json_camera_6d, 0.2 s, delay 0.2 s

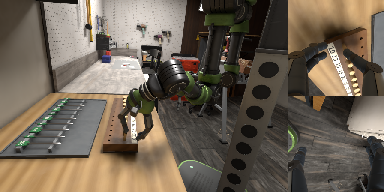R 235 54 1332, -33 77 55, -42 -64 64, 126, tips 0 -75 146, 12 74 147, -12 74 147. L -39 122 558, -25 89 38, -92 -34 20, 33, tips 0 24 145, 12 -26 147, -12 -26 146. Base. Camera 1177, 6 -94 -34
{"right": {"position": [0.235, 0.054, 1.332], "rotation": [-0.843, 0.019, -0.537, -0.424, -0.639, 0.642], "gripper": 0.126, "thumb": [0.000, -0.075, 0.146], "index": [0.012, 0.074, 0.147], "middle": [-0.012, 0.074, 0.147]}, "left": {"position": [-0.039, 0.122, 0.558], "rotation": [-0.306, 0.296, -0.905, -0.920, -0.337, 0.201], "gripper": 0.033, "thumb": [0.000, 0.024, 0.145], "index": [0.012, -0.026, 0.147], "middle": [-0.012, -0.026, 0.146]}, "base": [0.000, 0.000, 0.000]}

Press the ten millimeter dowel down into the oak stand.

{"right": {"position": [0.234, 0.054, 1.332], "rotation": [-0.843, 0.020, -0.537, -0.424, -0.639, 0.642], "gripper": 0.126, "thumb": [0.000, -0.075, 0.146], "index": [0.012, 0.074, 0.147], "middle": [-0.012, 0.074, 0.147]}, "left": {"position": [-0.039, 0.135, 0.563], "rotation": [-0.306, 0.306, -0.902, -0.929, -0.303, 0.212], "gripper": 0.031, "thumb": [0.000, 0.022, 0.146], "index": [0.012, -0.026, 0.147], "middle": [-0.012, -0.026, 0.146]}, "base": [0.000, 0.000, 0.000]}
